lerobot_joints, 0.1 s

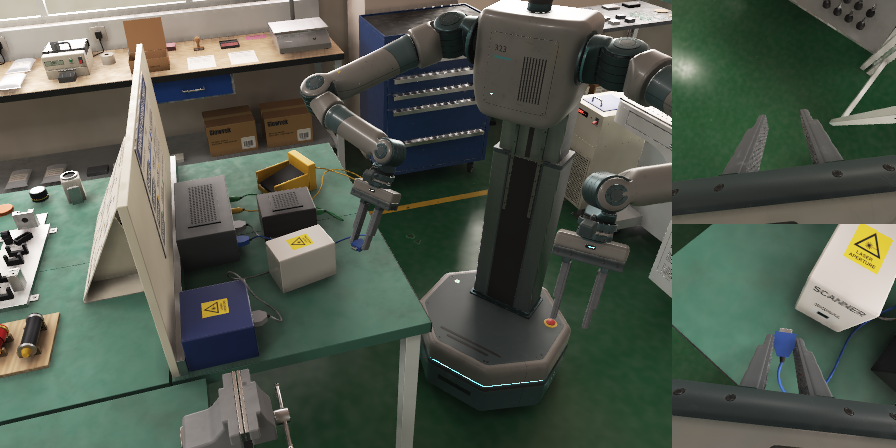R joints 68 40 -93 117 -141 80 84, 612 -180 66, 47 -4 -88, -3 -100 2, 30. L joints 81 61 -89 108 -119 71 62, 666 392 172, 42 7 -91, 17 -99 0, 49. Torso joints 810. Base. Camera 1544 544 968, -62 -53 -58, -63 77 -4
{"right_j1.pos": 67.7, "right_j2.pos": 40.3, "right_j3.pos": -92.6, "right_j4.pos": 116.9, "right_j5.pos": -141.4, "right_j6.pos": 80.3, "right_j7.pos": 84.3, "right_grip.pos": 23, "left_j1.pos": 80.5, "left_j2.pos": 60.8, "left_j3.pos": -89.5, "left_j4.pos": 108.2, "left_j5.pos": -119.2, "left_j6.pos": 71.4, "left_j7.pos": 62.0, "left_grip.pos": 38, "t1.pos": 810.3, "forward.pos": 0.0, "left.pos": 0.0, "turn_left.pos": 0.0}

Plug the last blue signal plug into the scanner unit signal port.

{"right_j1.pos": 65.9, "right_j2.pos": 39.8, "right_j3.pos": -90.9, "right_j4.pos": 116.4, "right_j5.pos": -142.5, "right_j6.pos": 86.1, "right_j7.pos": 94.0, "right_grip.pos": 0, "left_j1.pos": 80.6, "left_j2.pos": 60.8, "left_j3.pos": -89.5, "left_j4.pos": 108.2, "left_j5.pos": -119.2, "left_j6.pos": 71.4, "left_j7.pos": 62.0, "left_grip.pos": 38, "t1.pos": 809.9, "forward.pos": -0.1, "left.pos": 0.1, "turn_left.pos": 0.0}
